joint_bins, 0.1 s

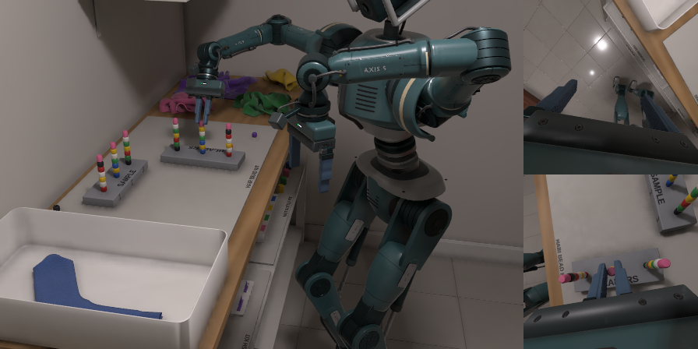R joints 105 87 -109 111 -73 60 -36, 427 -350 150, 31 41 -86, 81 -58 1, 14. L joints -28 131 33 103 124 -80 32, 426 312 278, 0 0 -100, 0 -100 0, 110. Torso joints 430. Base. Camera 941 1214 805, -37 -81 -46, -91 41 1

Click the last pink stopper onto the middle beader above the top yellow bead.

126 127 127 127 128 126 127 17 128 128 128 128 128 128 128 255 128 128 128 128
